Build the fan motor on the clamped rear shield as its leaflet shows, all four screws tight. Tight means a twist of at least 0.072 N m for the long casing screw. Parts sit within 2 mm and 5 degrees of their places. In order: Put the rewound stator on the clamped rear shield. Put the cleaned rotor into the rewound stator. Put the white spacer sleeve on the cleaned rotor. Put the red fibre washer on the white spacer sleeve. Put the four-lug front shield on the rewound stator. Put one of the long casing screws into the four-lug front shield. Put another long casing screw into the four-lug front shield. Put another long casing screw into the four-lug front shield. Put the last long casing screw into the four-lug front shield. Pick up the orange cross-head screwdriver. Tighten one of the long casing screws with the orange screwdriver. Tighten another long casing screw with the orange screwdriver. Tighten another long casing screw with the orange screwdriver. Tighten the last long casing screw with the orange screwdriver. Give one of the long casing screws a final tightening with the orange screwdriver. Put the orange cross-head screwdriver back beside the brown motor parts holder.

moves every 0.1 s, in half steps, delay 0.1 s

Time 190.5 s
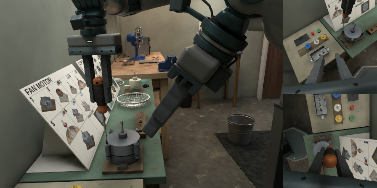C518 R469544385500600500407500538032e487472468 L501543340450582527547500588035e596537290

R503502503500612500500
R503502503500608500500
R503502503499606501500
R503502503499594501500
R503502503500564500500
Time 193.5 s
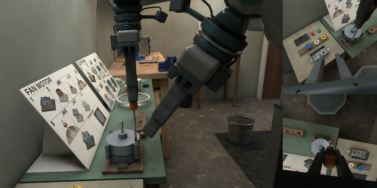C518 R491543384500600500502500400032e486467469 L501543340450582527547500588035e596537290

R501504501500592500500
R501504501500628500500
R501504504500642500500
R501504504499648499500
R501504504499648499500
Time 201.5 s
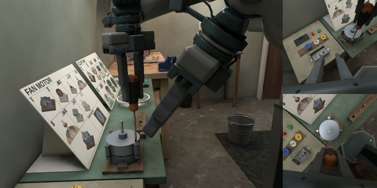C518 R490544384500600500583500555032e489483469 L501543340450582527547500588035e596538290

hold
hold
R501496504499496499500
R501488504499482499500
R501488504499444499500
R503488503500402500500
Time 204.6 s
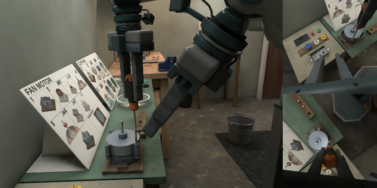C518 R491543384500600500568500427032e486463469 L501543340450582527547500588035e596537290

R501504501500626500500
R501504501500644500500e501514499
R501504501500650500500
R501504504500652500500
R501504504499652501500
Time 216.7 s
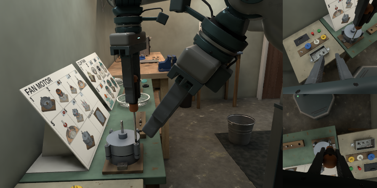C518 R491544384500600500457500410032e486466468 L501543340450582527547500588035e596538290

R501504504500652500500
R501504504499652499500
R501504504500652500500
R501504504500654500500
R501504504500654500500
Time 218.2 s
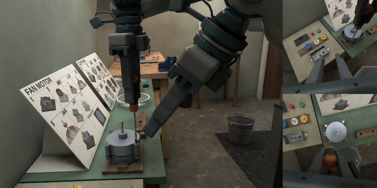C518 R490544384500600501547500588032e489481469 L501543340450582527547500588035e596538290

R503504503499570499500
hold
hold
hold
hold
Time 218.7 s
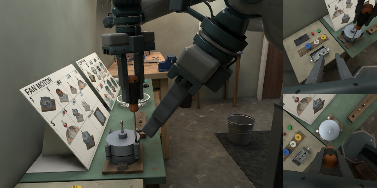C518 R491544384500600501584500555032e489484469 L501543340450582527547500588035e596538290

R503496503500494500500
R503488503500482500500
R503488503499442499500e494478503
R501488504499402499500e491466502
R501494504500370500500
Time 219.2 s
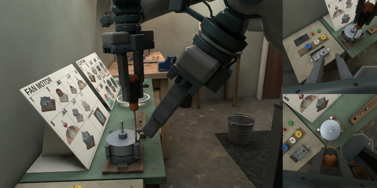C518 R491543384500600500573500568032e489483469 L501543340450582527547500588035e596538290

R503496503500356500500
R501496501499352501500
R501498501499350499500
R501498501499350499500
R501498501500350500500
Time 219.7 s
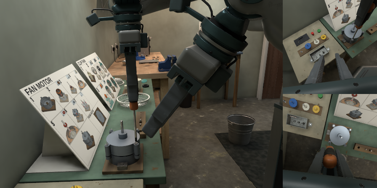C518 R491543384500600500482500598032e488476469 L501543340450582527547500588035e596537290

R501498501499350501500
R501498501499350501500
R503498503500350500500
R503498503500350500500
R503498503500350500500
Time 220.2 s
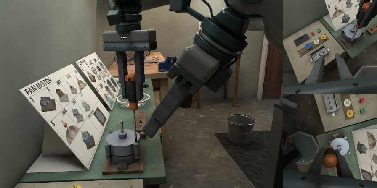C518 R490543384500600500405500532032e487472469 L501543340450582527547500588035e596537290

R501498501500350500500
R503498503500350500500
R503498503500350500500
R503498503500350500500
R503498503500350500500
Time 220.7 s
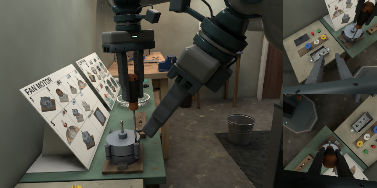C518 R491543384500600500425500434032e486468469 L501543340450582527547500588035e596537290

R503498503500350500500
R503498503500350500500
R503498503500350500500
R503498503500348500500
R503498503500354500500
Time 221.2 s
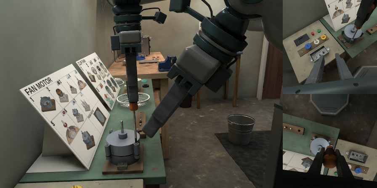C518 R491543384500600500521500402032e486465469 L501543340450582527547500588035e596537290

R501504501501396501500
R500508503501450501500
R500508503501526501500
R503506503500586500500
R503504503499626501500
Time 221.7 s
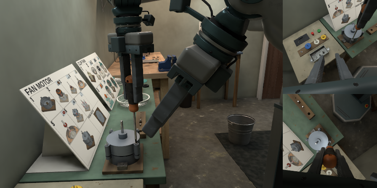C518 R491544384500600501561500421032e486464468 L501543340450582527547500588035e596537290

R503504503499644501500e501514504
R500504503499652501500
R500504503499654499500
R500504503499654499500
R500504503500652500500
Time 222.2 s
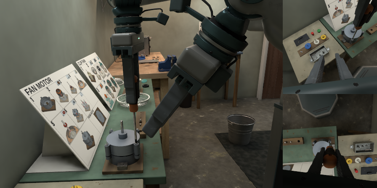C518 R491544384500600500467500406032e486466468 L501543340450582527547500588035e596537290

R501504504499652501500
R503504503499652501500
R501504504499654501500
R501504504500654500500
R500504503499648499500
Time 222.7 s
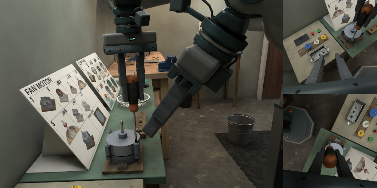C518 R491544384500600500401500483032e486471469 L501543340450582527547500588035e596537290

R501502504500634500500
R503502503500620500500
R503502503500610500500
R503502503500606500500
R503502503500606500500
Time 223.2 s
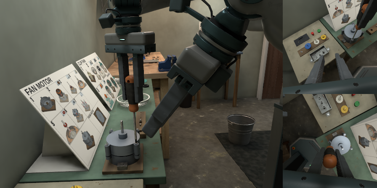C518 R490544384500600500424500565032e487475469 L501543340450582527547500588035e596537290

R503502503500594500500e503514500
R503502503500564500500
R503502503500534500500
hold
hold
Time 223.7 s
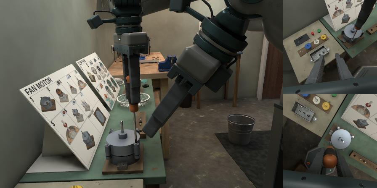C518 R490544384500600500463499593032e488477469 L501543340450582527547500588035e596538290

hold
R501496504499496499500
R501488504499482499500
R500484506499444499500
R501480510500406500500
R497482524500376500500
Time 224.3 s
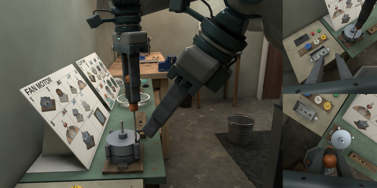C518 R490543385500600500455500589032e487476470 L501543340450582527547500588035e596538290

R492484539500366500500
R487488560500362500500
R481492574500362500500
R472494577500362500500
R463496572500364500500
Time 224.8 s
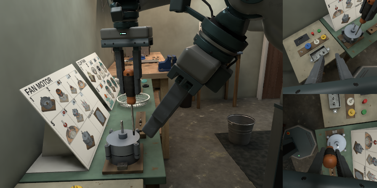C518 R488541392500600500402500519032e486471477 L501543340450582527547500588035e596538290

R451498556501368499500
R440500541501370499500
R433502531500372500500
R434504525500372500500
R444504521500370500500
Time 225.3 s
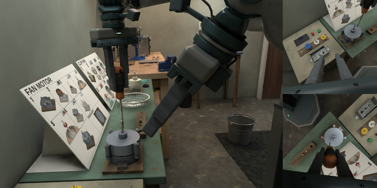C518 R478541403500600500426501433032e487467487 L501543340450582527547500588035e596538290

R458502516500366500500
R476502509499388501500e499488499
R488504505499430501500
R497508503
R500510503501494501500
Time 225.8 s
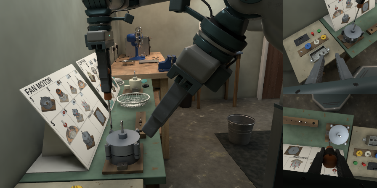C518 R470542406500600500499500400032e487465489 L501543340450582527547500588035e596537290

R501510501500526500500
R501506501500572500500
R501504501500614500500
R501504501500638500500
R501504501500646500500
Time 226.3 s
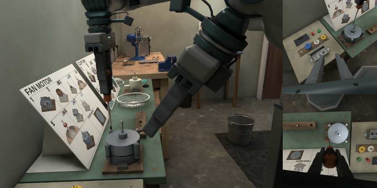C518 R469543406500600500472500404032e487466489 L501543340450582527547500588035e597537290

R503504503500650500500
R503504503499650501500
R503504503499650501500
R503504503500650500500
R503504503500650500500e502516496
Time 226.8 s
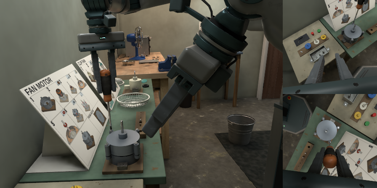C518 R469543406500600500403500474032e487469489 L501543340450582527547500588035e596537290

R503504503500650500500
R503504503500650500500
R503504503500650500500
R503504503500650500500
R503504503500650500500
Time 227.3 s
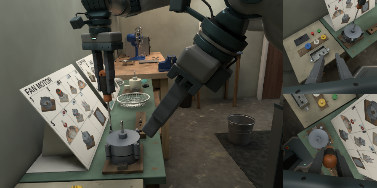C518 R469543406500600500429500571032e488472489 L501543340450582527547500588035e596537290

R503504503500650500500
R503504503500652500500
R503504503500652500500
R503504503500650500500e504520499
R504504502500650500500
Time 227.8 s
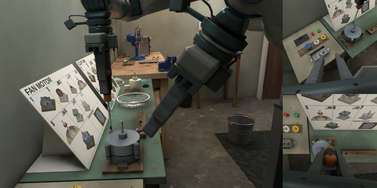C518 R469543406500600500526500596032e489476489 L501543340450582527547500588035e596537290

R504504502500650500500
R504504502500626500500
R504502502499580501500
R503502503500538500500
hold
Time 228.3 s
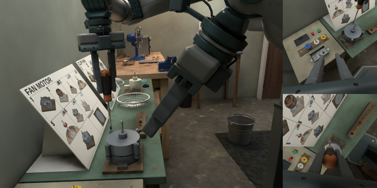C518 R469543406500600500593500537032e489480489 L501543340450582527547500588035e596537290

hold
hold
R503496503500494500500
R503488503500482500500
R503486503500442500500
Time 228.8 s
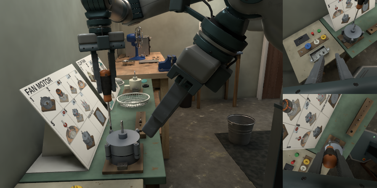C518 R469543406500600500594500533032e489480489 L501543340450582527547500588035e596537290

R503488503500402500500
R501494501499370501500
R501498501499356501500
R501498501500352500500
R501498501500350500500
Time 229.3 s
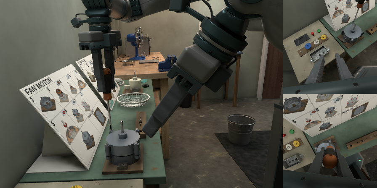C518 R469542406500600500547500588032e489477489 L501543340450582527547500588035e596537290

R501498501500350500500
R503498500499350499500
R503498503500350500500
R503498500500350500500
R501498501500350500500
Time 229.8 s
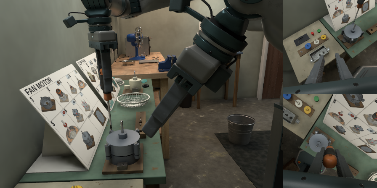C518 R469542406500600500446500584032e488473489 L501543340450582527547500588035e596537290

R503498500500350500500
R501498501499350499500
R503498503499350499500e497482500
R503498503500350500500
R503498503500350500500
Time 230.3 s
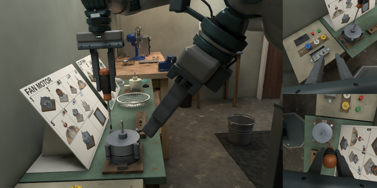C518 R469542406500600500400500495032e487470489 L501543340450582527547500588035e596537290

R504498502500350500500
R503498500500350500500
R501498501500350500500
R503498503500350500500
R503498503500350500500
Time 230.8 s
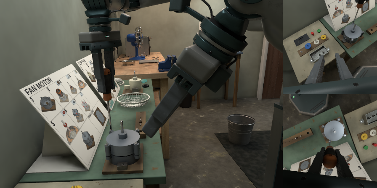C518 R469542406500600500455500411032e487467489 L501543340450582527547500588035e596537290

R503498503500350500500
R503498503500354500500
R503504503500394500500
R501508501500450500500
R501508501500526500500e500504497
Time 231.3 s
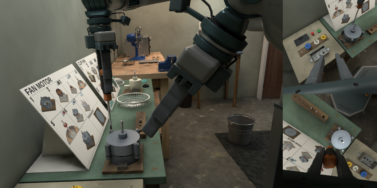C518 R469543406500600500546500411032e487465489 L501543340450582527547500588035e596537290

R501506501500586500500e500506497
R503504503500626500500
R501504501500644500500
R501504501500652500500
R501504501500654500500
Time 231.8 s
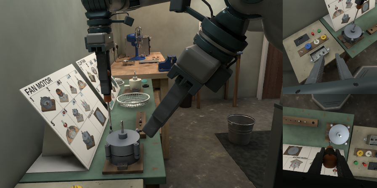C518 R469543406500600500484500401032e487466489 L501543340450582527547500588035e596538290

R503504503500654500500
R503504503499652501500
R503504503500652500500
R503502503500652500500
R501502504500654500500
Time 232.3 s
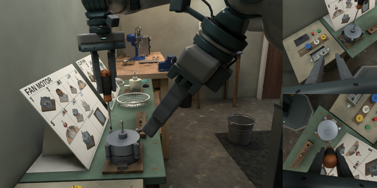C518 R469543406500600500406500466032e487469489 L501543340450582527547500588035e596538290

R503504503500654500500
R503504503500654500500
R503504503500652500500
R503504503500652500500e503516497
R503504503500652500500
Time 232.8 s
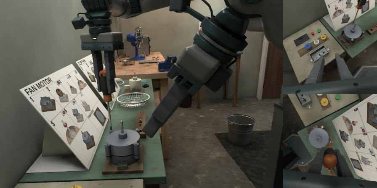C518 R469543406500600500425500566032e488473489 L501543340450582527547500588035e596538290

R503504503500654500500
R503504503500654500500
R503504503500654500500
R503504503500652500500
R503504503500652500500
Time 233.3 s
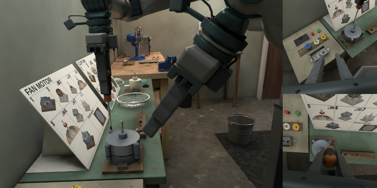C518 R469544406500600500521500598032e489476489 L501543340450582527547500588035e596537290

R503504503500652500500
R503504503500650500500
R503504503499616501500
R503504503499570501500
hold
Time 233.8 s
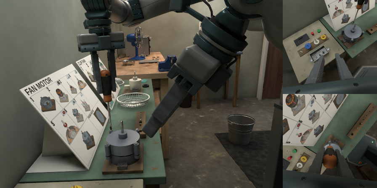C518 R469544406500600500592500539032e490481489 L501543340450582527547500588035e596537290

hold
hold
hold
R503496503500496500500
R503488503500482500500
R501486501500442500500
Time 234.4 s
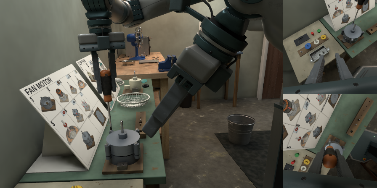C518 R469544406500600500595500532032e490482489 L501543340450582527547500588035e596537290

R501488501500402500500
R501494501500370500500
R503498503500356500500
R501498501500352500500
R501498501500350500500
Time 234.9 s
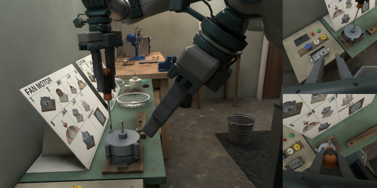C518 R469542406500600500556500583032e489478489 L501543340450582527547500588035e596537290

R501498501500350500500
R501498501499350499500
R503498500499350499500
R504498502500350500500e496476501
R504498502500350500500
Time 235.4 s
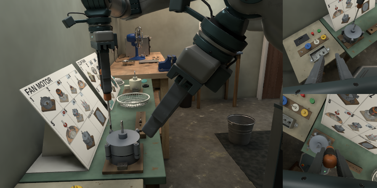C518 R469542406500600500456500590032e488474489 L501543340450582527547500588035e596537290

R501496501499350501500
R501498501500350500500
R501498501500350500500
R503498503500350500500
R504498502500350500500
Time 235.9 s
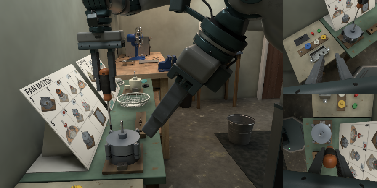C518 R469542406500600500400500506032e487470489 L501543340450582527547500588035e596537290

R504498502500350500500
R504498502500350500500
R501498501500350500500
R501498501500348500500
R503498503500348500500
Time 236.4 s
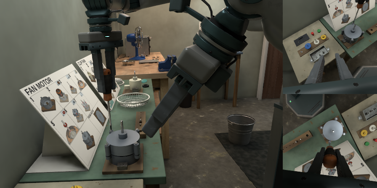C518 R469543406500600500446500416032e487467489 L501543340450582527547500588035e596537290

R503498503500350500500
R503498503500356500500
R503504503501396501500
R503508503501450501500
R501508501501524501500
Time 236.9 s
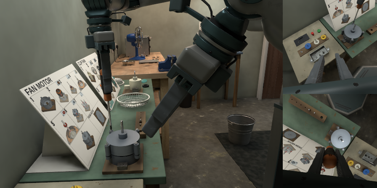C518 R469543406500600500542500409032e487466489 L501543340450582527547500588035e596537290

R501504501500586500500e500504497
R501504501500628500500
R501504501500646500500
R501504501500650500500
R503504503499652501500
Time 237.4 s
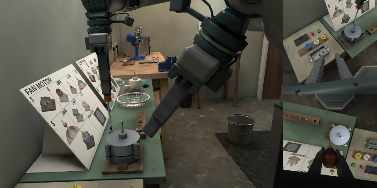C518 R469544406500600500494500400032e487466489 L501543340450582527547500588035e596537290

R503504503499652501500
R501504504499652501500
R500504503500652500500
R500504503499654499500
R501504504500654500500
